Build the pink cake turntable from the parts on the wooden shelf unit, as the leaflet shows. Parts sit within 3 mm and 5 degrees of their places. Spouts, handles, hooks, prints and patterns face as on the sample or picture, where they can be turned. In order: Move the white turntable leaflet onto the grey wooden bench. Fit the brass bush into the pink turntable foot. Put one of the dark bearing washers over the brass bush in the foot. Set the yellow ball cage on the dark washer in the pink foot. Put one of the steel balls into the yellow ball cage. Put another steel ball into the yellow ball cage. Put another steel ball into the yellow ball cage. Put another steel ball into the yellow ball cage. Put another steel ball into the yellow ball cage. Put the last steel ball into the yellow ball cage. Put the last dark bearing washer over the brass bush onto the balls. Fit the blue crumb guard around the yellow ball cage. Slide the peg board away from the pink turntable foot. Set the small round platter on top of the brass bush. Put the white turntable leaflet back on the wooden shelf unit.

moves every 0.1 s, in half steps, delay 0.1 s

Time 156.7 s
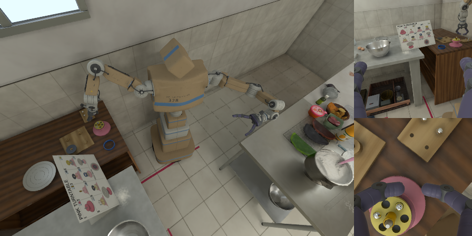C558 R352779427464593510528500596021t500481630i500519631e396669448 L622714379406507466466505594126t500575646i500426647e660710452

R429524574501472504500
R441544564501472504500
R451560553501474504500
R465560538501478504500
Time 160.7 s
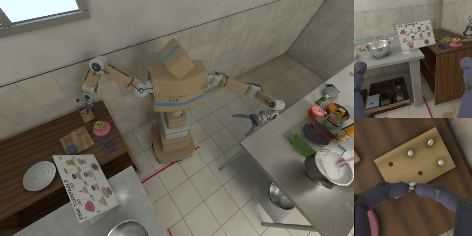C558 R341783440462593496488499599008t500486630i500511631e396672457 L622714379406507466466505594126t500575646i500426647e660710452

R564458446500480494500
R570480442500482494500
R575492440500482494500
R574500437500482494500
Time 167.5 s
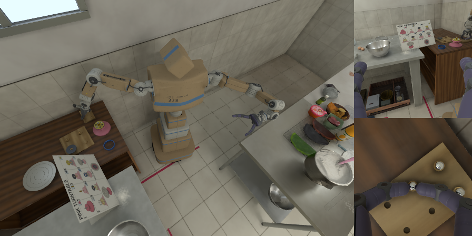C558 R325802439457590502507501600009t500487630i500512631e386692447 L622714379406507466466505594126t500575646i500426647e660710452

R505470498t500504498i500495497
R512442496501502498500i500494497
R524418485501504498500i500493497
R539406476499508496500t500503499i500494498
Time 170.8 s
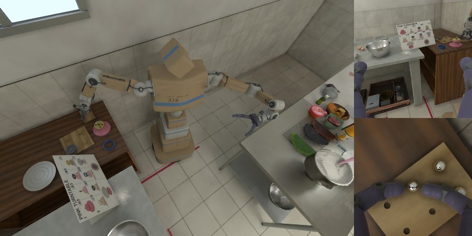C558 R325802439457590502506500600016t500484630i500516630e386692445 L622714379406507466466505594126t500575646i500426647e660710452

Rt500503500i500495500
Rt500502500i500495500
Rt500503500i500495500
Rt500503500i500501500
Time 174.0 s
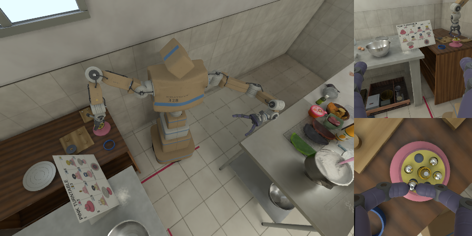C558 R371781405465593509524500597008t500487630i500511631e394672432 L622714379406507466466505594126t500575646i500426647e660710452

hold
R499514502
R501528503
R501530503
R501524503
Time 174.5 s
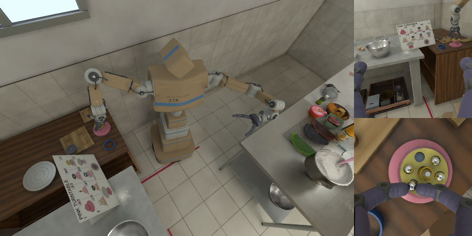C558 R371785405465593509524500597008t500487630i500511631e392675430 L622714379406507466466505594126t500575646i500426647e660710452

R499512504
hold
hold
hold
Rt500503499i500495498
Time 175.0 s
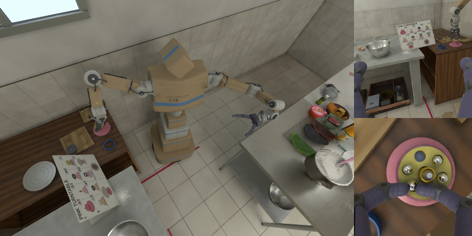C558 R371787405465593509524500597008t500487630i500511631e392676429 L622714379406507466466505594126t500575646i500426647e660710452

Rt500499500i500499500
Rt500498500i500502500
Rt500495500i500505500
Ri500507500
hold
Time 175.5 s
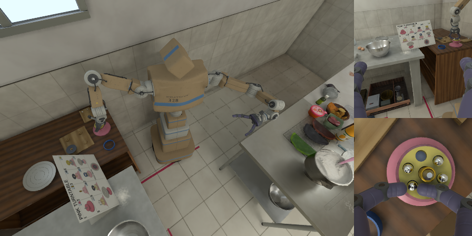C558 R371787405465593509524500597016t500482630i500515631e392676429 L622714379406507466466505594126t500575646i500426647e660710452

hold
hold
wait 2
R499484504
R495458509500498500500e511474523
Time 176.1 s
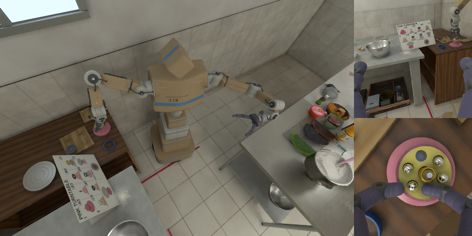C558 R371787405465593509524500597020t500481630i500518631e392676430 L622714379406507466466505594126t500575646i500426647e660710452

R480450525
R458460553499496502500
R438478571499496502500
R431490579501496503500
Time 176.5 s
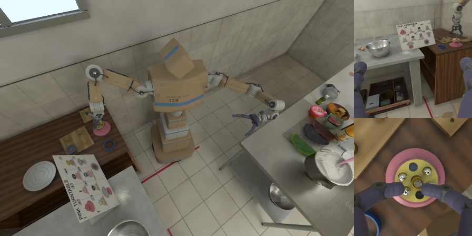C558 R365779412464593508521500598020t500481630i500518631e395669440 L622714379406507466466505594126t500575646i500426647e660710452

R429496581501494503500
R429498581501494504500
R428498583
R430498581501496504500
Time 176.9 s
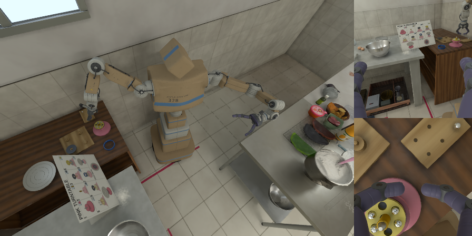C558 R350779428462592507518500598020t500481630i500518631e396668449 L622714379406507466466505594126t500575646i500426647e660710452

R429504581501494504500e496520541
R431514579501494504500
R438534573499494504500
R449554558
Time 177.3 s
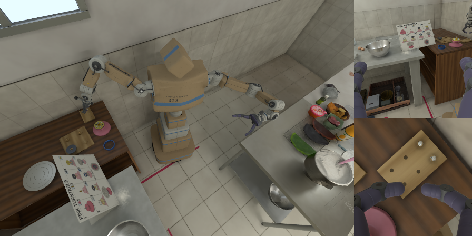C558 R335781445460591506514500599020t500481630i500518631e394674456 L622714379406507466466505594126t500575646i500426647e660710452

R460564547501496503500
R474556531501496503500
R484538520
R495516509501500503500
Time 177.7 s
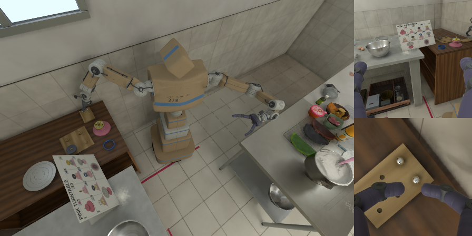C558 R328793453459591504511500599020t500481630i500518631e390685458 L622714379406507466466505594126t500575646i500426647e660710452

hold
hold
hold
R499516504499500502500t500499500i500501500
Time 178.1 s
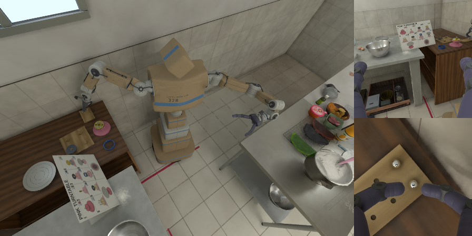C558 R327794454458591505511500599020t500481630i500518631e390686457 L622714379406507466466505594126t500575646i500426647e660710452

R499534504
R499538502
R502530501i500501500
R501516503
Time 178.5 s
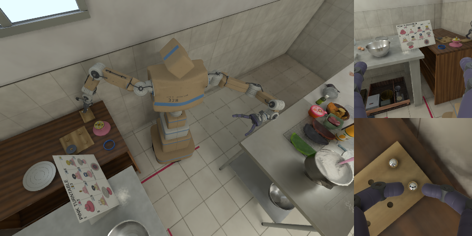C558 R327801454457590505511500599022t500481630i500519631e388691457 L622714379406507466466505594126t500575646i500426647e660710452

R501504503
hold
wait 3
Rt500505500i500495500
hold
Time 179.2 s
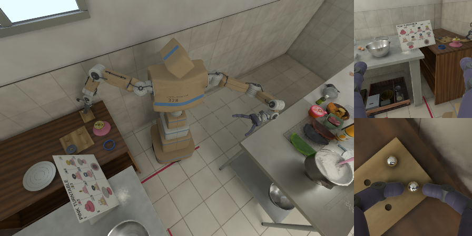C558 R327802454457590505511500599022t500481630i500519631e388692457 L622714379406507466466505594126t500575646i500426647e660710452

Rt500505500i500495500
Rt500503500i500494500
Rt500503500i500495500
Rt500503500i500494500
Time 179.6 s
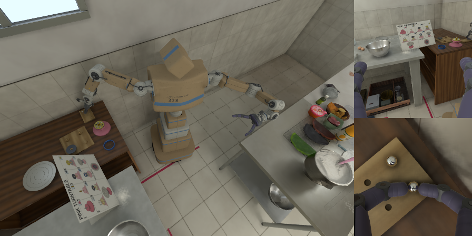C558 R327802454457590505511500599010t500486630i500513631e388692457 L622714379406507466466505594126t500575646i500426647e660710452

Rt500499499i500498498
Rt500501498i500495496
Rt500504496i500492494
Rt500505497
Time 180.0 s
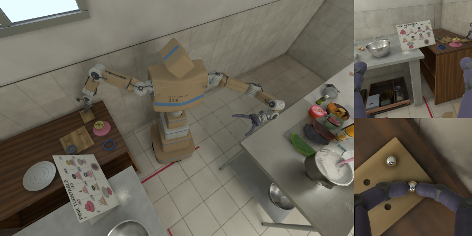C558 R327802454457590505511500599009t500486630i500511630e388692457 L622714379406507466466505594126t500575646i500426647e660710452

R503484499t500506497i500492496
R505460498e511468510
R513434492499498497500
R526416482499496496500i500491496
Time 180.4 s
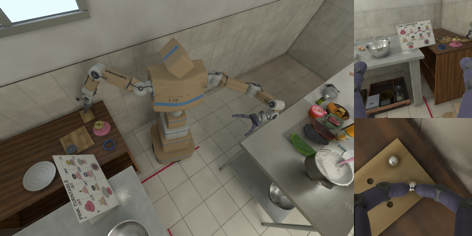C558 R328797453457590505511500599008t500486630i500511630e390686458 L622714379406507466466505594126t500575646i500426647e660710452

R537410467500494494500
R550418456498492493500
R559440447498492493500
R569464438498492493500
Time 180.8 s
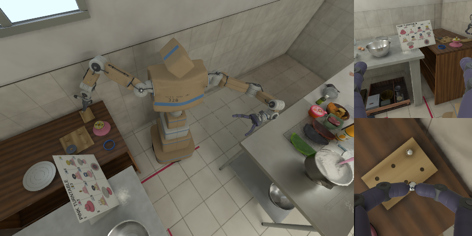C558 R336780445461592503507500600008t500486630i500511631e397670456 L622714379406507466466505594126t500575646i500426647e660710452

R574482431499494491500
R576494430499494491500e510480478
R578498430498494493500e506486477
R578498430500494494500e503488469
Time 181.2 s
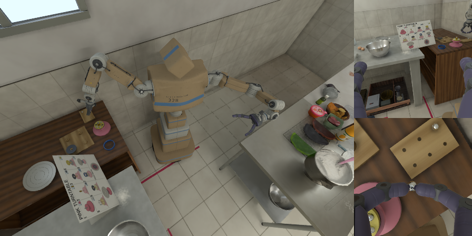C558 R352777431465594501502500600008t500486630i500511631e399665451 L622714379406507466466505594126t500575646i500426647e660710452

R578500430500494494500
R574502431499494491500
R564508440498494493500
R550516456500496494500
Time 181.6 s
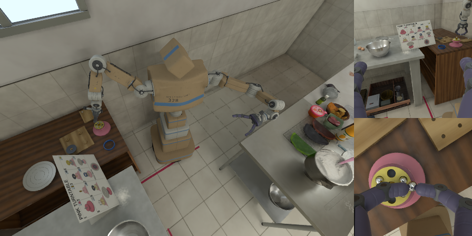C558 R368778416469595499497500600008t500486630i500511631e399664443 L622714379406507466466505594126t500575646i500426647e660710452

R531518473499496496500
R513510488499498497500
hold
hold
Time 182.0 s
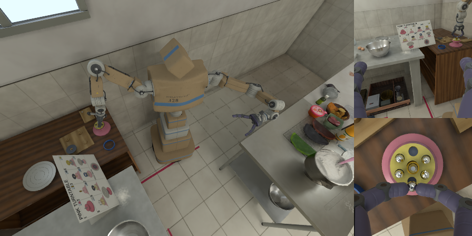C558 R374781410472596499495500600008t500486630i500511631e397666440 L622714379406507466466505594126t500575646i500426647e660710452

hold
R501512504
R501526504
R499530502
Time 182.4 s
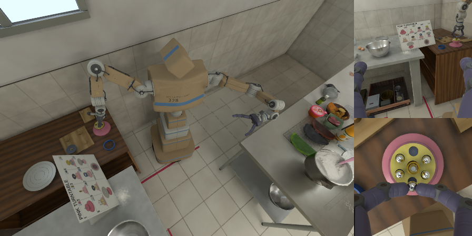C558 R374783411472596498496500600008t500486630i500511631e396668439 L622714379406507466466505594126t500575646i500426647e660710452

R499524502
R499514502
hold
R501498503
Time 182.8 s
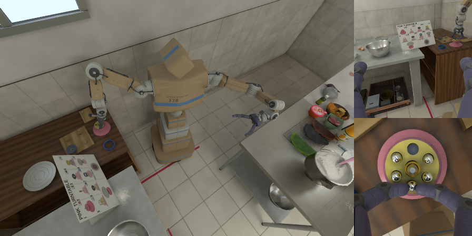C558 R374787411472596498496500600008t500486630i500511631e394671438 L622714379406507466466505594126t500575646i500426647e660710452

hold
hold
hold
Rt500503499i500495498
Rt500501500i500499500
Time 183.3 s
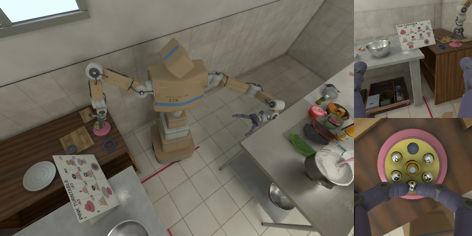C558 R374787411472596498495500600008t500486630i500511631e394670438 L622714379406507466466505594126t500575646i500426647e660710452

Rt500498500i500502500
Rt500495500i500505500
Ri500507500
hold
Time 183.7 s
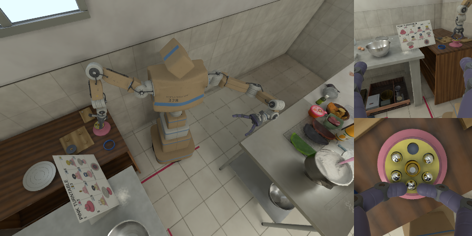C558 R374787411472596498495500600016t500482630i500515631e394670438 L622714379406507466466505594126t500575646i500426647e660710452

hold
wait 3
R499496502
hold
R497484503
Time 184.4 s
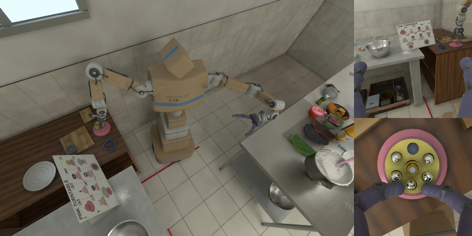C558 R374787411472596498495500600020t500481630i500518631e394670438 L622714379406507466466505594126t500575646i500426647e660710452

R494460506499502502500
R474450520501502504500
R445462540501502504500
R424478553500504506500
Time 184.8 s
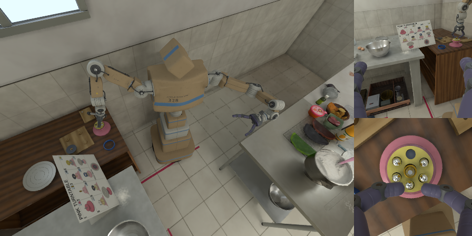C558 R370780413470595499496500600020t500481630i500518631e398665443 L622714379406507466466505594126t500575646i500426647e660710452

R413490560499504508500
R410496561501504509500
R410498561502504507500
R412498562499504508500
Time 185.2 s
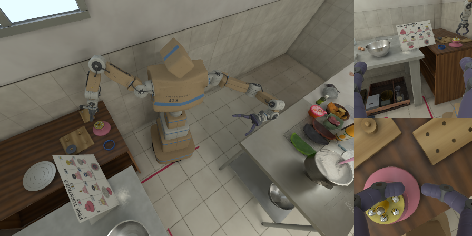C558 R352778425465594500499500600020t500481630i500518631e397666448 L622714379406507466466505594126t500575646i500426647e660710452

R412498562499504508500
R414504561501506509500
R415514559501506509500e476544515
R422532553499504508500
